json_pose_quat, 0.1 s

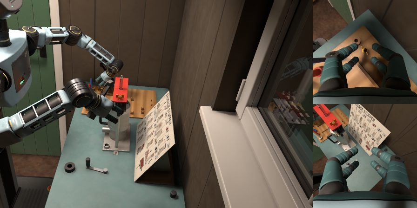R 534 -290 1219, 46 54 -71, 76 -64 0, 28, tips 19 -22 131, 19 22 131, -19 22 131, -19 -23 131. L 409 499 854, -43 37 -82, 65 76 0, 30, tips 19 23 131, 19 -23 131, -19 -23 131, -19 23 131. Base. Camera 571 -1144 1870, 11 82 -57, 99 -4 13
{"right": {"position": [0.534, -0.290, 1.219], "rotation": [0.159, -0.838, -0.390, -0.346], "gripper": 0.028, "thumb": [0.019, -0.022, 0.131], "index": [0.019, 0.022, 0.131], "middle": [-0.019, 0.022, 0.131], "ring": [-0.019, -0.023, 0.131]}, "left": {"position": [0.409, 0.499, 0.854], "rotation": [0.281, -0.329, -0.895, -0.104], "gripper": 0.030, "thumb": [0.019, 0.023, 0.131], "index": [0.019, -0.023, 0.131], "middle": [-0.019, -0.023, 0.131], "ring": [-0.019, 0.023, 0.131]}, "base": [0.000, 0.000, 0.000]}

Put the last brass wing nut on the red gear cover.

{"right": {"gripper": 0.029, "middle": [-0.019, 0.023, 0.131]}, "left": {"position": [0.407, 0.501, 0.850], "middle": [-0.019, -0.024, 0.131], "ring": [-0.019, 0.024, 0.131]}}
